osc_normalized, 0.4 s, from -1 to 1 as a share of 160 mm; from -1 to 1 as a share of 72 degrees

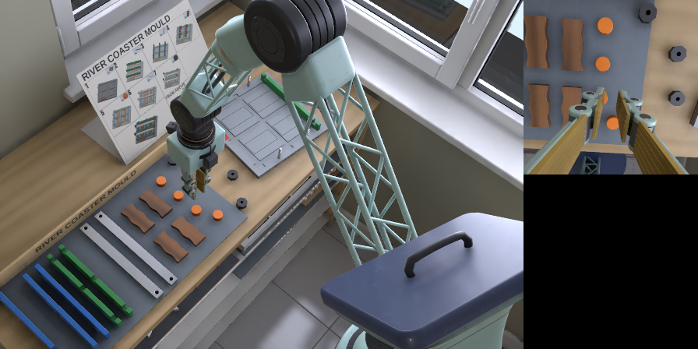R 680 -74 894, 1 -2 -100, -7 -100 1, 21. Camera 72 567 2289, 30 -47 -83, -76 -65 9

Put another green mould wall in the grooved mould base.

[-0.009, 0.584, 0.000, 0.001, -0.002, 0.015, 0.76]
